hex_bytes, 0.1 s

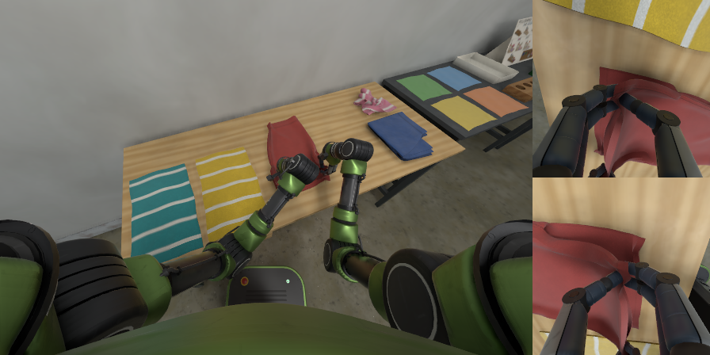R 257 659 468, -3 100 8, 42 9 -90, 0, tips 0 -5 141, 12 8 145, -12 9 145. L 71 659 393, -4 100 8, -44 -9 89, 0, tips 0 5 141, 12 -8 145, -12 -8 145. Base. Head 0 57. Camera 1530, 0 84 54, 100 0 0

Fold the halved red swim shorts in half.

7FF7A679B8167FE801FFF8008008008008008008008008007FA85C79B7E68027FFFFF800800800800800800800800800800800800800800
